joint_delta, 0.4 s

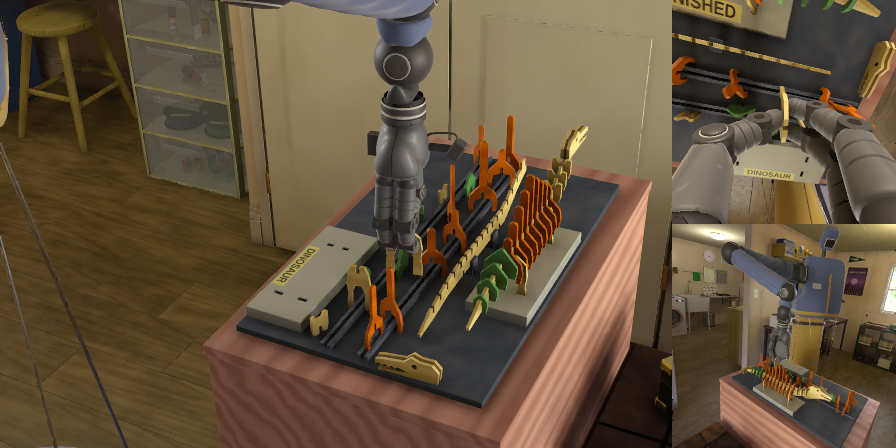R joints 101 51 -122 110 -69 -2 -88, 676 -369 123, -3 -5 -100, -58 -81 6, 0, tips 0 -11 176, 15 10 178, -15 10 178. Torso joints 841. Base. Camera 284 -1552 927, 20 82 -53, 96 -27 -5

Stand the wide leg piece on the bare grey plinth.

R535535502636466488646500t500524488i500481491m500481491 T498
